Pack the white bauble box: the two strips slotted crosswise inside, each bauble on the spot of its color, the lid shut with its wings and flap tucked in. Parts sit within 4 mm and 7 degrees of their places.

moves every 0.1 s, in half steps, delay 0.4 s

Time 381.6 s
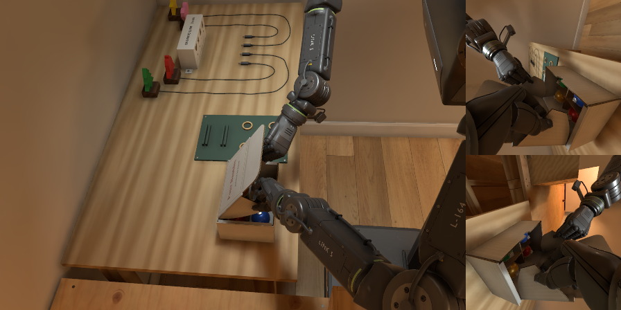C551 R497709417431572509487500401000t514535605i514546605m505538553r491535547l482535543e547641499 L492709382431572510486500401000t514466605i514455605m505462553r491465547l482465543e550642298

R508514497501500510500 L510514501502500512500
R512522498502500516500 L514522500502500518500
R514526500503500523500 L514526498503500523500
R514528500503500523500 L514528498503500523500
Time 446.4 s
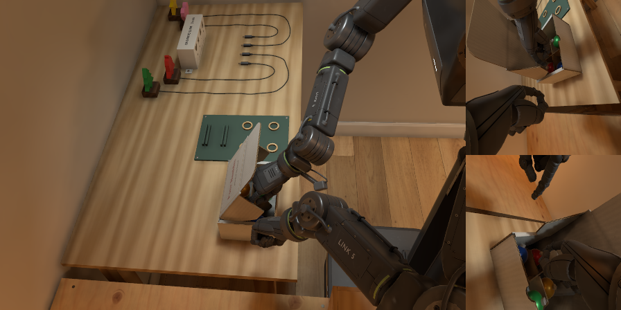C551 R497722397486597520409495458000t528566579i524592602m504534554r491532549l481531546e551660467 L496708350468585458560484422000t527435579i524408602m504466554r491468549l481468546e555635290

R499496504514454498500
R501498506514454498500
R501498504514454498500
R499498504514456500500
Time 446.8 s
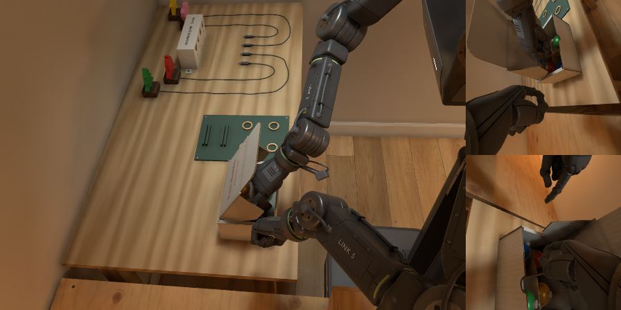C551 R496722398481595524422500437000t528566579i524592602m504534554r491532549l481531546e546656470 L496708350468585458560484422000t527435579i524408602m504466554r491468549l481468546e555635290

R496498503516456500500
R494498501516456502500
R490498499516454504500
R488498498515454506500
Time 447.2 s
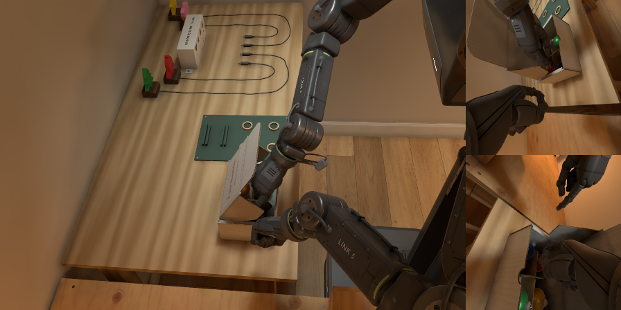C551 R496722398475593526441507420000t528566579i524592602m504534554r491532549l481531546e542652473 L496708350468585458560484422000t527435579i524408602m504466554r491468549l481468546e555635290

R488500498515456506500e463462489
R488500498513458506500
R490500499511464506500
R492498501510470503500
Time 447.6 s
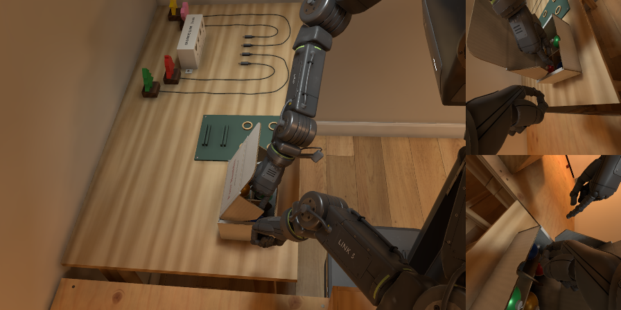C551 R494722398467590527462514408000t528566579i524592602m504534554r491532549l481531546e537647473 L496708350468585458560484422000t527435579i524408602m504466554r491468549l481468546e555635290

R496498501
hold
hold
hold
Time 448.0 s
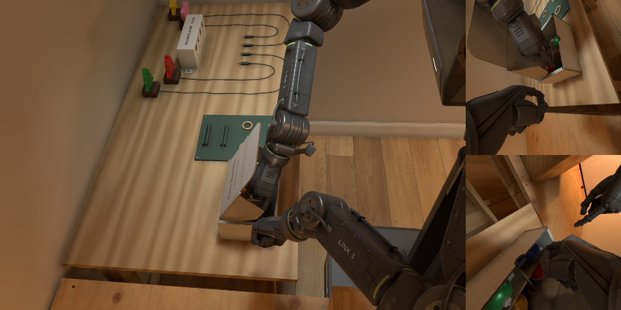C551 R492722398458587526483520404000t528566579i524592602m504534554r491532549l481531546e532642471 L496708350468585458560484422000t527435579i524408602m504466554r491468549l481468546e556635290

hold
R498504498
R497510496
R497516496
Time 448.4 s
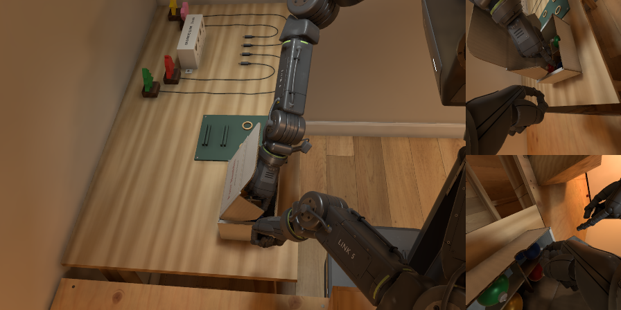C551 R491722398456586525488522403000t528566579i524592602m504534554r491532549l481531546e531640471 L496708350468585458560484422000t527435579i524408602m504466554r491468549l481468546e556635290

R498518498
R500516500
R504512503
R509508511
R515504520
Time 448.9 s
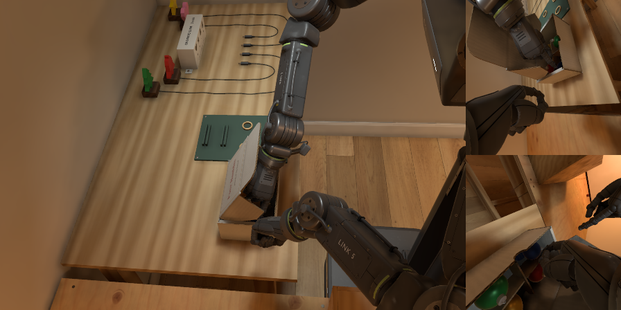C551 R490724397456587525488522403000t528566579i524592602m504534554r491532549l481531546e531641469 L496708350468585458560484422000t527435579i524408602m504466554r491468549l481468546e556635290

R519500527
R520498529
R517494524
R512488516
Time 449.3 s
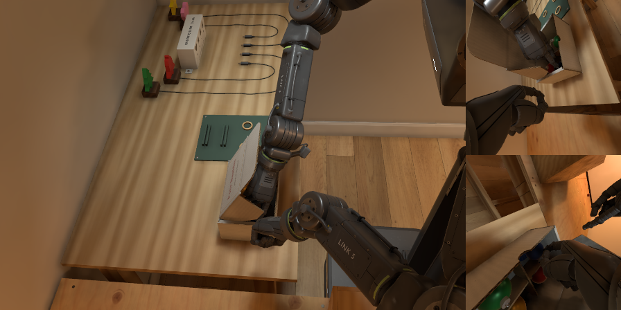C551 R491726398456586525488522403000t528566579i524592602m504534554r491532549l481531546e532642469 L496708350468585458560484422000t527435579i524408602m504466554r491468549l481468546e556635290

R504480503
R497476494
R495480491
hold
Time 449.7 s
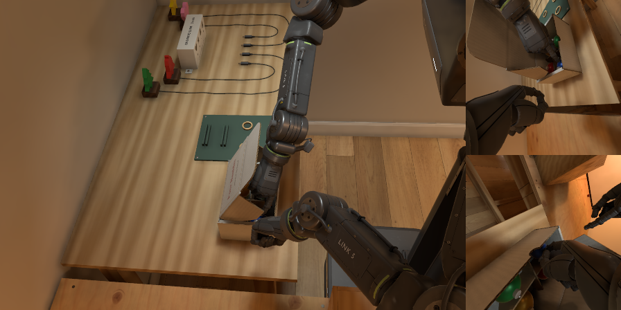C551 R493725402456586525488522403000t528566579i524592602m504534554r491532549l481531546e533642474 L496708351468585458560484422000t527435579i524408602m504466554r491468549l481468546e556635290

hold
hold
hold
R498508498
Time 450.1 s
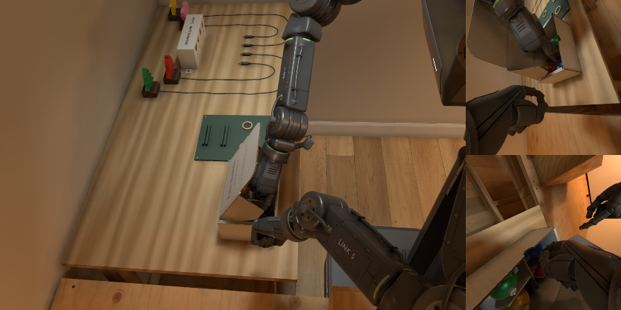C551 R493722400456586525488522403000t528566579i524592602m504534554r491532549l481531546e532641474 L496708350468585458560484422000t527435579i524408602m504466554r491468549l481468546e556635290

R495516495
R495522493
R497520496
R501514504500498500500
R507506511500498498500
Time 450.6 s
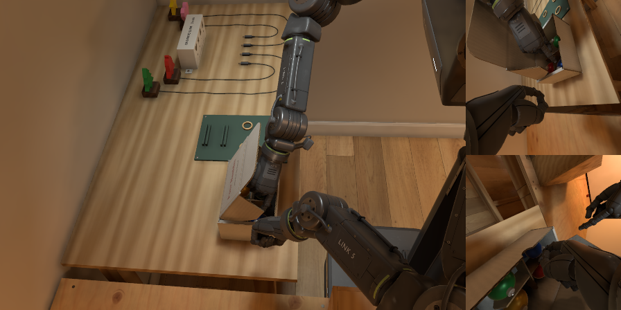C551 R492723400456587525488522403000t528566579i524592602m504534554r491532549l481531546e532641473 L496708350468585458560484422000t527435579i524408602m504466554r491468549l481468546e556635290

R510502517500498498500
R511500520
R510496515
R507490509
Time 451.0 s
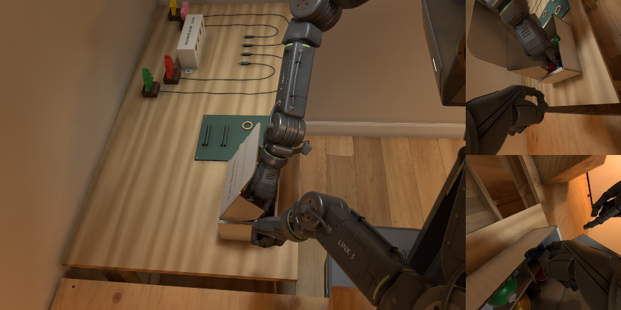C551 R492726400456587524489522403000t528566579i524593602m504534554r491532549l481531546e533642471 L496708350468585458560484422000t527435579i524408602m504466554r491468549l481468546e556635290

R499480494500502502500
R490472483
R491476481
R493486489500502502500
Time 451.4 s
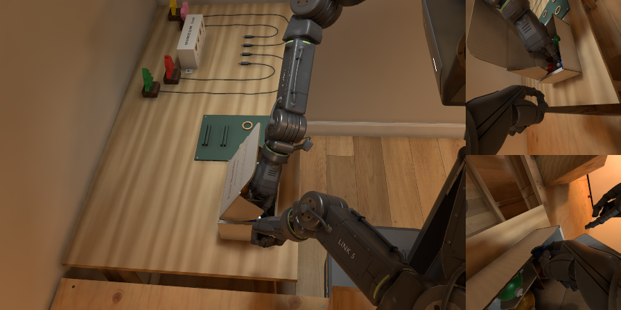C551 R493725402457587524490522403000t528566579i524593602m504534554r491532549l481531546e533642474 L496708351468585458560484422000t527435579i524408602m504466554r491468549l481468546e555635290

hold
hold
R504498503
hold
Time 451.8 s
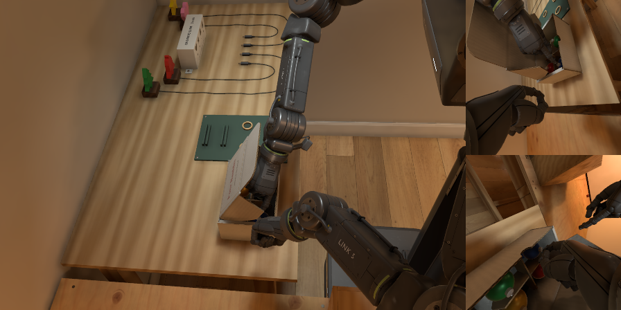C551 R492722399457587525488522403000t528566579i524593602m504534554r491532549l481531546e532641472 L496708350468585458560484422000t527435579i524408602m504466554r491468549l481468546e556635290

hold
R497500492e492494485
R493504481
R489508478498498500500
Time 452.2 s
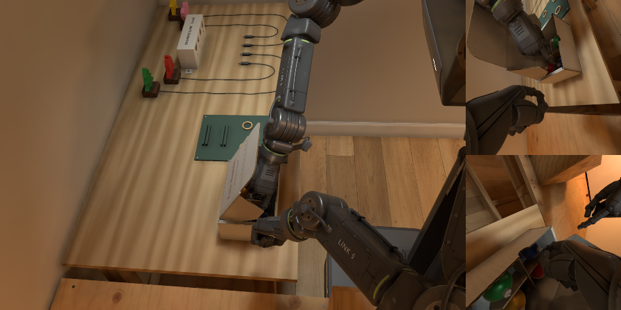C551 R492722399456586525488522403000t528566579i524593602m504534554r491532549l481531546e532641472 L496708350468585458560484422000t527435579i524408602m504466554r491468549l481468546e556635290

R491514481
R493518489
R497518494
R500514500
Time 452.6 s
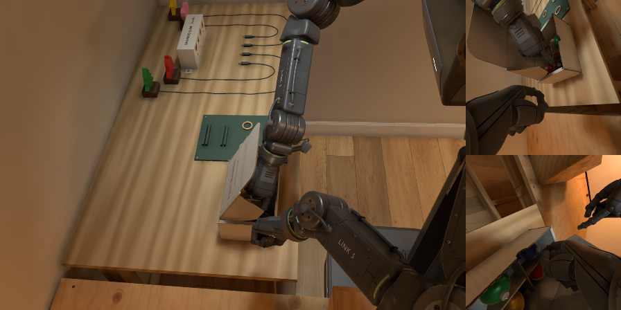C551 R490722397456587525488522403000t528566579i524593602m504534554r491532549l481531546e531641469 L496708350468585458560484422000t527435579i524408602m504466554r491468549l481468546e556635290

hold
hold
hold
hold
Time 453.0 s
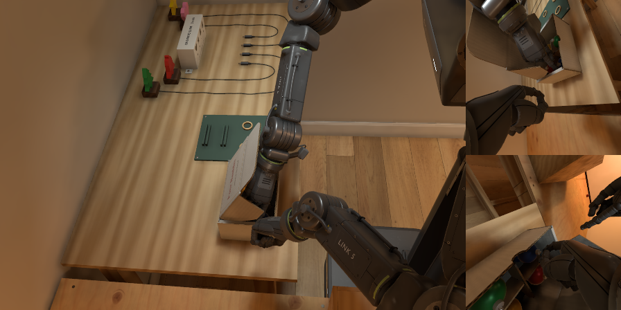C551 R489725395456587524489521403000t528566579i524593602m504534554r491532549l481531546e531642467 L496708350468585458560484422000t527435579i524408602m504466554r491468549l481468546e556635290

R505498507502502500500
R508496513
R513494520
R513492522
R510494517
R507496511
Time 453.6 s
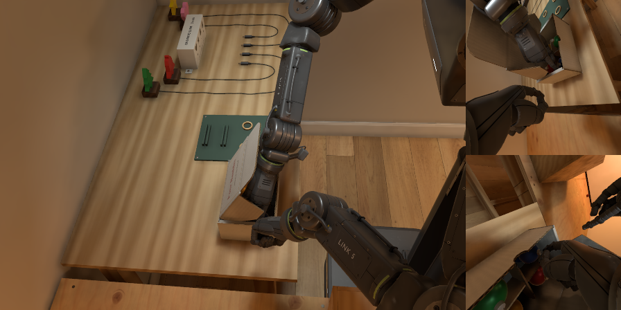C551 R489726396456587524488522403000t528566579i524593602m504534554r491532549l481531546e532642467 L496708350468585458560484422000t527435579i524408602m504466554r491468549l481468546e556635290

hold
hold
hold
R504498503
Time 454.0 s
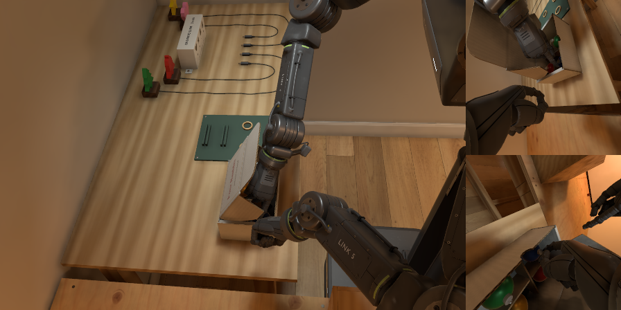C551 R491725399456586525488522403000t528566579i524593602m504534554r491532549l481531546e532642470 L496708351468585458560484422000t527435579i524408602m504466554r491468549l481468546e556635290

R505498505
hold
R503500504
hold
hold
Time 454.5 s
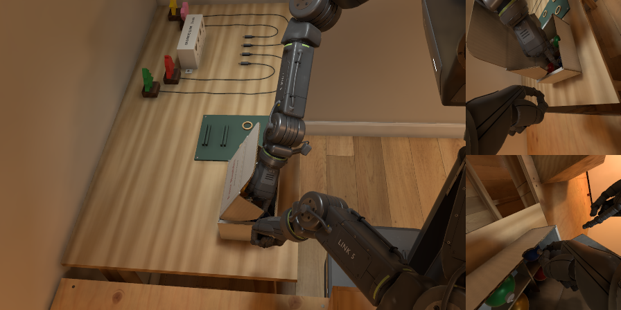C551 R491725399456586525488522403000t528566579i524593602m504534554r491532549l481531546e532642470 L496708350468585458560484422000t527435579i524408602m504466554r491468549l481468546e556635290

R498490498498498500500
R495480495498500500500
R495478495494510501500
R496482497492522503500
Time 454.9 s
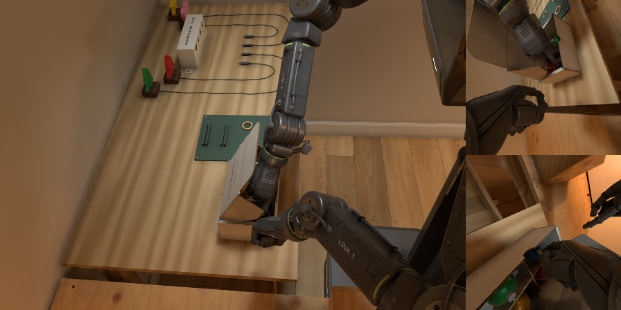C551 R492725399457586525488522403000t528566579i524593602m504534554r491532549l481531546e532642471 L496708350468585458560484422000t527435579i524408602m504466554r491468549l481468546e556635290

R502490500488536502500
R502494500485542504500
R504498501483546504500
R504500501483548506500
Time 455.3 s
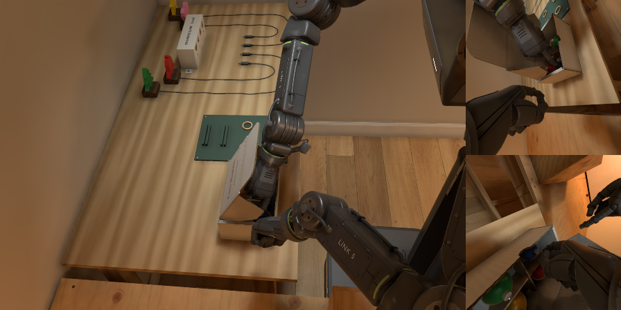C551 R490723398457587524486520403000t528566579i524593602m504534554r491532549l481531546e533642471 L496708350468585458560484422000t527435579i524408602m504466554r491468549l481468546e556635290

R504500501483548506500
R504502501483550506500e536536489
R504500501483548504500
R504500501483548504500
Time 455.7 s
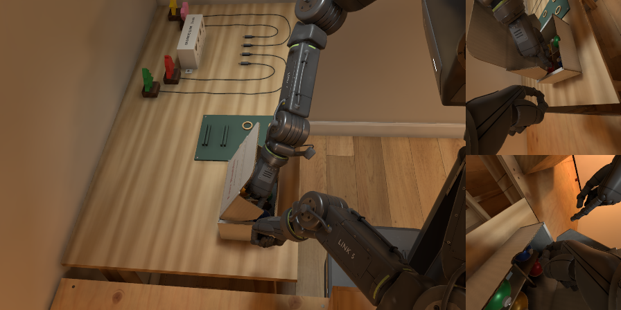C551 R491722398462588527464512408000t528566579i524593602m504534554r491532549l481531546e538649472 L496708350468585458560484422000t527435579i524408602m504466554r491468549l481468546e556635290

R506502499483548504500
R508504499483548504500
R511504495483548504500
R511506495483548504500
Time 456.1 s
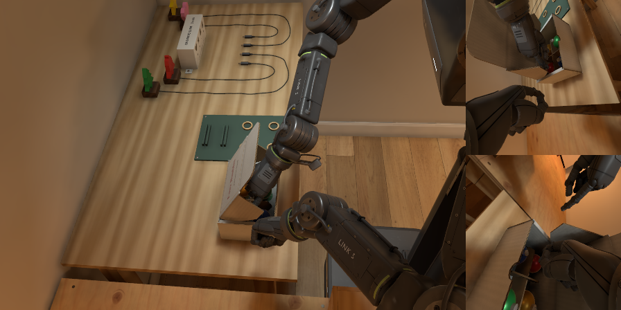C551 R491722398467590528440503420000t528566579i524593602m504534554r491532549l481531546e544654470 L496708350468585458560484422000t527435579i524408602m504466554r491468549l481468546e555635290

R511506495486548502500
R513506496486548502500
R510506497488542500500
R510504497490534501500e514510474
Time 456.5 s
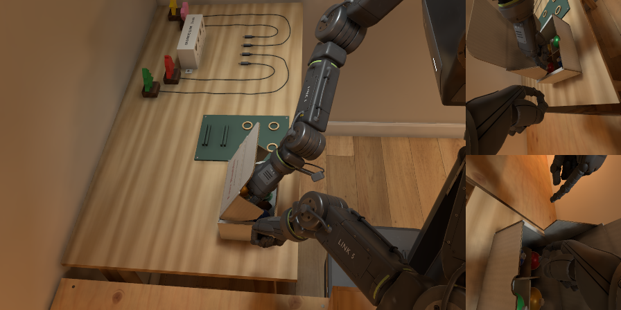C551 R492723398473592528421496439000t528566579i524593602m504534554r491532549l481531546e550659466 L496708350468585458560484422000t527435579i524408602m504466554r491468549l481468546e555635290

R506502499494520501500
R504500499496510501500
hold
hold
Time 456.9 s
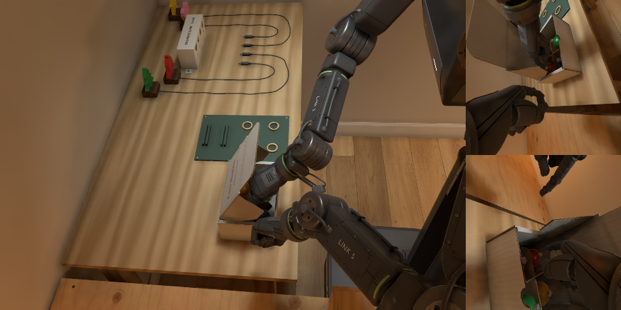C551 R494724397480594526408491461000t528566579i524593602m504534554r491532549l481531546e554663461 L496708350468585458560484422000t527435579i524408602m504466554r491468549l481468546e555635290

hold
R490504499
R476510495
R465514493502500500500
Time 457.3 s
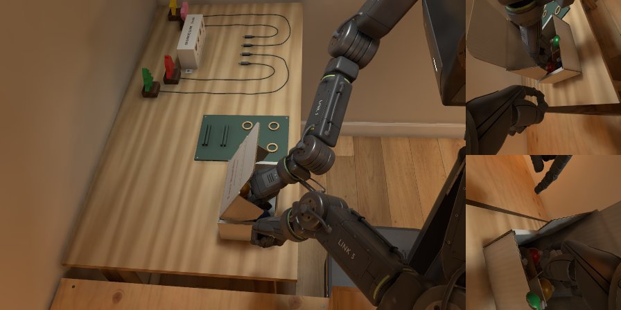C551 R494725396481595525406490467000t528566579i524593602m504534554r491532549l481531546e554663460 L496708350468585458560484422000t527435579i524408602m504466554r491468549l481468546e555635290

R463514493
R470514498
R478514501
R487516504
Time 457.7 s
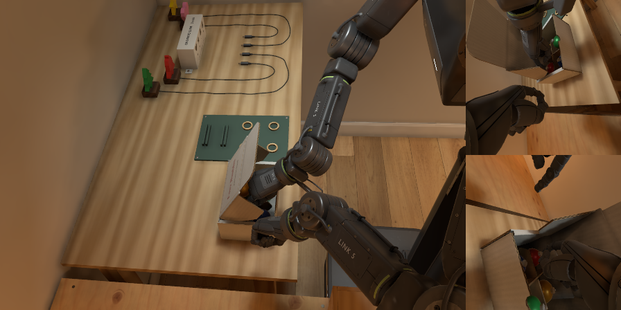C551 R491726395481595526406490467000t528566579i524593602m504534554r491532549l481531546e553662457 L496708350468585458560484422000t527435579i524408602m504466554r491468549l481468546e555635290

R493514505
R499510504
hold
R502502502
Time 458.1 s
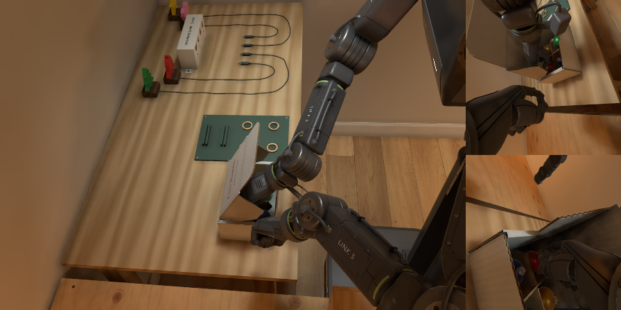C551 R487729395481595526406490467000t528566579i524593602m504534554r491532549l481531546e551661454 L496708350468585458560484422000t527435579i524408602m504466554r491468549l481468546e555635290

hold
hold
hold
R507496505
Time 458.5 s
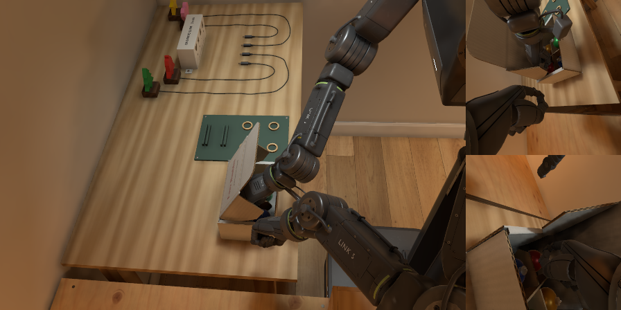C551 R486730395481595526406490467000t528566579i524593602m504534554r491532549l481531546e551661453 L496708350468585458560484422000t527435579i524408602m504466554r491468549l481468546e555635290

R511496510
R511496510
hold
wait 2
R504498503
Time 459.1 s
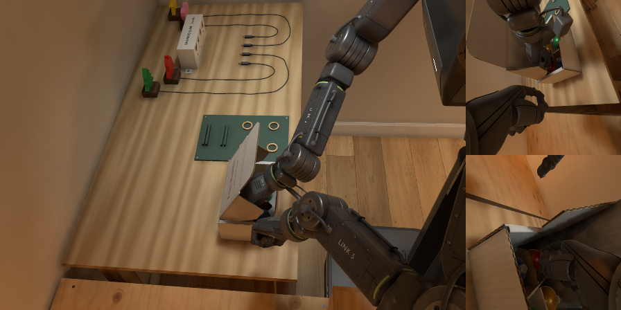C551 R487730396481595526406490467000t528566579i524593602m504534554r491532549l481531546e552662454 L496708350468585458560484422000t527435579i524408602m504466554r491468549l481468546e555635290

R506498503500500502500
hold
hold
hold
R502500502
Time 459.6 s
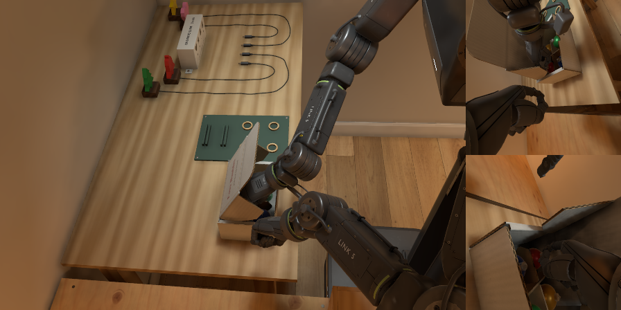C551 R488730396481595526406490467000t528566579i524593602m504534554r491532549l481531546e552662455 L496708350468585458560484422000t527435579i524408602m504466554r491468549l481468546e555635290

hold
hold
hold
R500494500 L497494506501506496500
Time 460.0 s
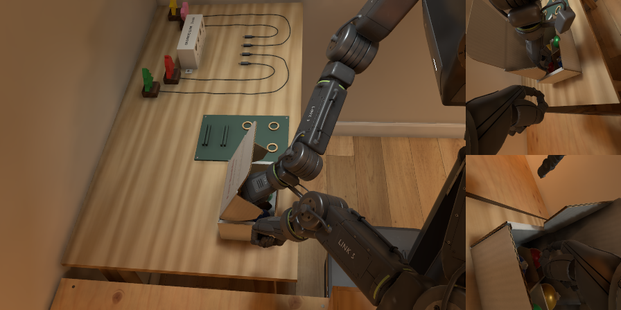C551 R488730397480594526406489467000t528566579i524593602m504534554r491532549l481531546e552662455 L496708350468585458560484422000t527435579i524408602m504466554r491468549l481468546e555635290

R498488500 L491488509501510490500
R502482500500502498500 L480480513504518482500
R506478503500500498500 L474474517505524476500
R513476506505498495500 L467470520508530471500
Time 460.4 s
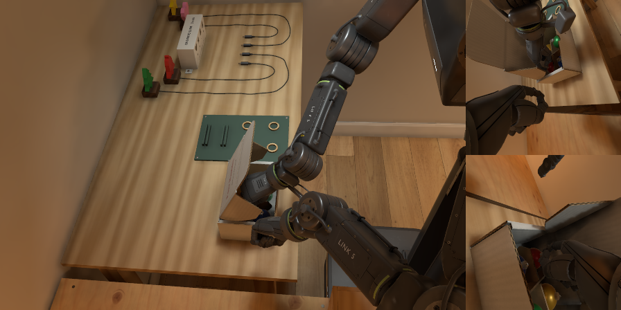C551 R488730397480594526406490467000t528566579i524593602m504534554r491532549l481531546e552662455 L496708350468585458560484422000t527435579i524408602m504466554r491468549l481468546e555635290

R521476511509496491500 L465468521508532469500
R524476513514494488500 L463464523508534469500e442464512
R528478514516494486500 L465464523510534469500
R528478514516494484500 L465464523508532469500
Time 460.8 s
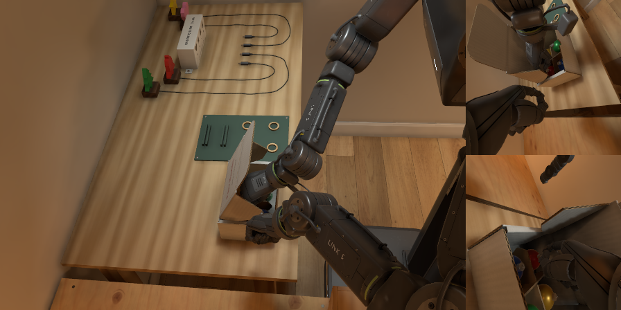C551 R488728397481595527406490467000t528566579i524593602m504534554r491532549l481531546e552662456 L493705352473589462550480416000t527435579i524408602m504466554r491468549l481468546e550631290

R526478514516492486500e487490508 L467466524508530469500
R523480511516494488500e487490506 L471470522508526473500
R519486511512494489500 L477476519507522479500
L486484512506514487500
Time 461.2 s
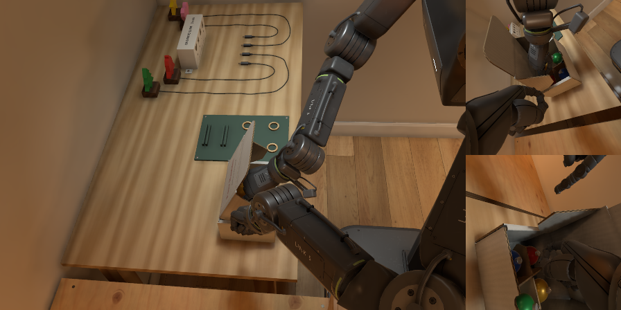C551 R492724399486594533407499464000t528566579i524593602m504534554r491532549l481531546e551661459 L487700356482594470530477407000t527435579i524408602m504466554r491468549l481468546e541626293

R509494505504498497500
R506496503
hold
hold
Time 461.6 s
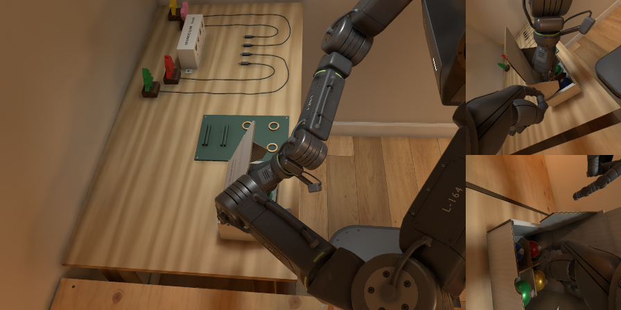C551 R495721400491592539408508461000t528566579i524593602m504534554r491532549l481531546e550660460 L483696359492597476513477403000t527435579i524408602m504466554r491468549l481468546e535625297

hold
Lt500501502i499500500
Lt499513513i496501501m500500501
Lt495537525i492502501m501499504r500500501
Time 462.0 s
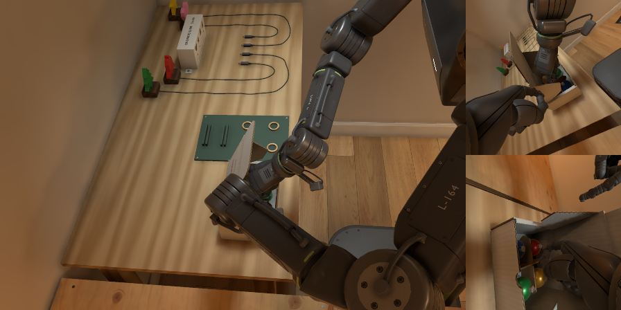C551 R496721401492591541408509461000t528566579i524593602m504534554r491532549l481531546e550660460 L482696360493597477510478403000t527435579i524408602m504466554r491468549l481468546e535625297

Lt491560524i491503501m501499505r500499504l501500501
Lt489558513i493503501m501498506l501499503
Lt489544501m500498505l501500502
Lt493524496i498501500
Lr500500501l500500501
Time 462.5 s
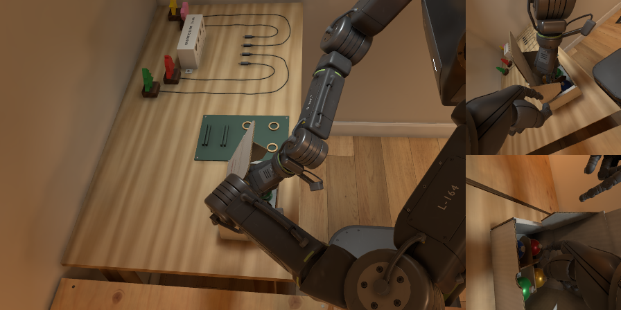C551 R496721401492591541408509461000t528566579i524593602m504534554r491532549l481531546e550660460 L482696360493597477510478403015t524465603i517409603m505466557r491468550l481468546e535625297

Ll500499502
Re492494499 Ll501499501
Re480486501 Lr500499501l501499501
Re469478504 Lt500498500i500501500r500499502
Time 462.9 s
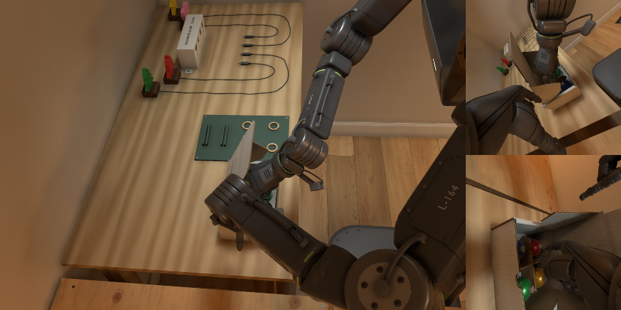C551 R496721401492591541408509461000t528566579i524593602m504534554r491532549l481531546e550660460 L482696360494597477510478403058t513509604i513413605m505464562r491467553l482468548e535625297

R503498506502498498500 L493498509501504496500t500489501i500506500
R508496513508496497500 L479496521501508492500t500484501i500511500
R513494520515492494500 L463494537502512484500t500485501
R519494527521490495500e487488506 L451494552505516480500t500487500i500510499
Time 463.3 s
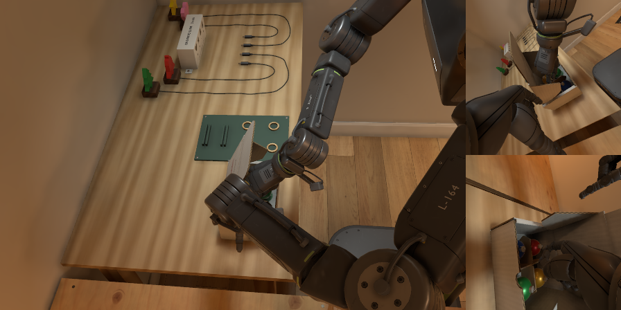C551 R496721401492591541408509461000t528566579i524593602m504534554r491532549l481531546e548659461 L482696360493597477510478403058t513510603i513415605m505464562r492467555l482467550e535625297

R521492525523488491500e453460504 L449496564505516480500t500494500i500505500
R519492525524488489500e416420497 L454498570504516482500t500495500i500505500
R514492528524490487500e409408490 L467502576500514486500t500499500
R510492534522492485500e425418486 L479506578497512490500t500491499i500510499m500500499r500500499l500500499
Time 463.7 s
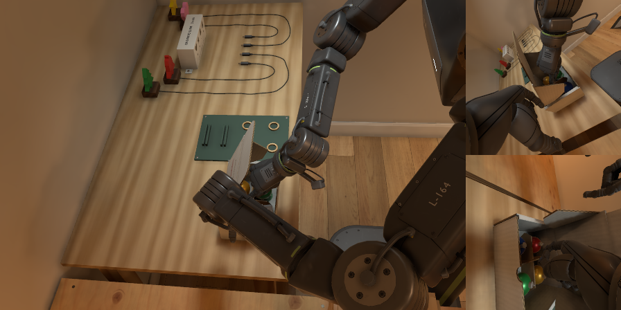C551 R498720404492588548411515458000t528566579i524593602m504534554r491532549l481531546e545657462 L476695365501598479502479402033t513491605i513429605m505464562r491467556l482467550e529627303

R508492533521494483500e449438487 L493510582495510493500t500499500i500502500m500500501r500499500l500501500
R506490527519496482500e464452485 L499510583494508497500t500493499i500508499m500500499l500500499
R507490523519496480500e470460482 L506510577494506499500t500502500i500498500m500500501l500500501
R503492521517496480500e472462480 L511508570494504499500
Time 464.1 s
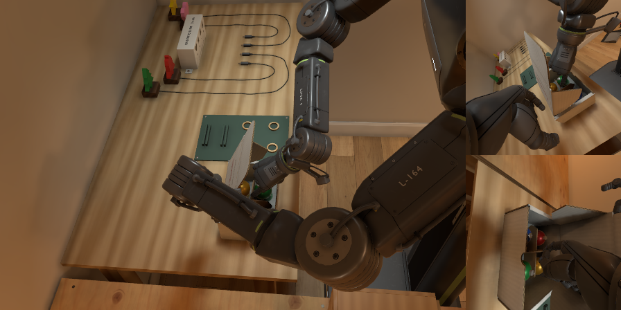C551 R500719407494582557414525455000t528566579i524593602m504534554r491532549l481531546e533645461 L471696375507598480494480402027t513488604i513433605m505464562r492467556l482467550e520630317

R501492520517496478500e476464481 L518504559494502499500
R500492518515498480500e480468481 L524500548494502499500r500501500
R500492518515498480500e486476484 L527496538
R500492516513500482500 L530494532496502501500
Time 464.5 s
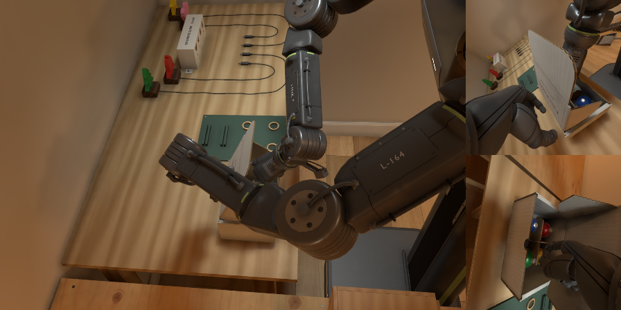C551 R501718412500576565419538456000t528566579i524593602m504534554r491532549l481531546e528638459 L471698388508597476489477403023t513485604i513436605m505464562r492466556l482467550e516631328

R500494512508500485500 L525494526
R501496508505500491500
R501498504 L509498507
hold
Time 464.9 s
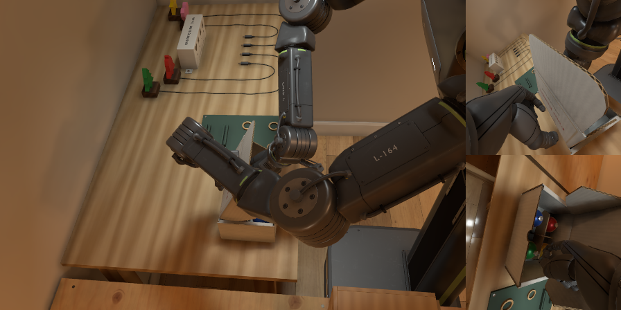C551 R501717414508570571424550458000t528566579i524593602m504534554r491532549l481531546e525634457 L475698394508596473488474404025t513487604i513435605m505464563r492467556l482467551e515632332

hold
hold
L508502499500498500500
L512504500
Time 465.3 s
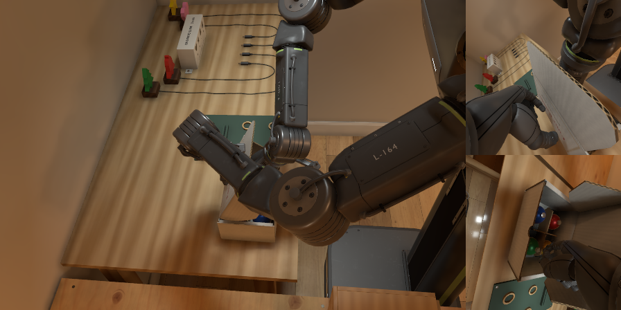C551 R500716415510568572426554460000t528566579i524593602m504534554r491532549l481531546e525633456 L476698396507596473488473404025t513487604i513435605m505464563r492467556l482467551e515632332

L514508498
L512510500
L512512500
L510512499
Li500499501
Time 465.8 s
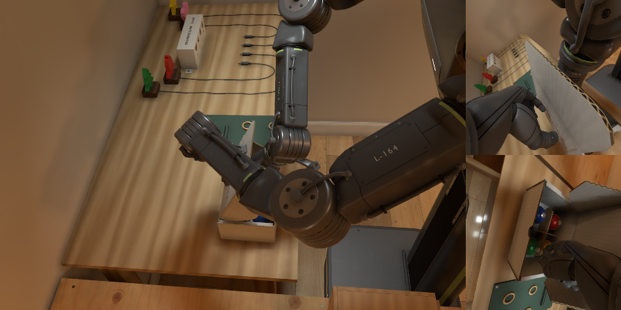C551 R501716415510568572426554460000t528566579i524593602m504534554r491532549l481531546e525633456 L477698396508596473489474404025t513487604i513435605m505464563r492467556l482467551e516632331

hold
hold
hold
R497506508
